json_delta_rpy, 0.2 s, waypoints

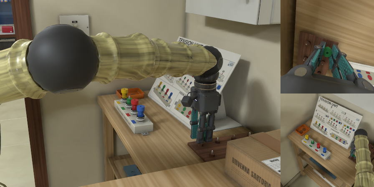R 847 13 8, 0 0 -100, -38 93 0, 23. Camera 700 -866 443, -5 94 -33, 100 5 0

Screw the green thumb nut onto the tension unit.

{"arm": {"position": {"x": -9.7, "y": 10.5, "z": 21.3}, "rotation": {"roll": -0.2, "pitch": 0.0, "yaw": 12.5}, "grip": 0.00}}
